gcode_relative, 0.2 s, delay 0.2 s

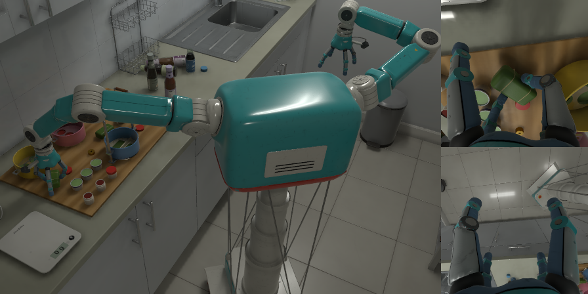R 361 -343 300, 0 -1 -100, 0 100 -1, 126, tips 0 -73 123, 72 0 123, 0 72 123, -72 0 123. L 168 781 57, 0 1 -100, -3 100 1, 37, tips 0 24 123, 88 0 115, 0 -26 123, -87 0 116. Base. Camera -1024 444 1167, 74 -17 -66, -21 -98 2

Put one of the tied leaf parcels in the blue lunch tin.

T2 G91 G1 X36.7 Y-37.6 Z14.1 A1.7 B-0.2 C-6.6 S21.6
T2 M100 (index) -1.9 0.0 1.2
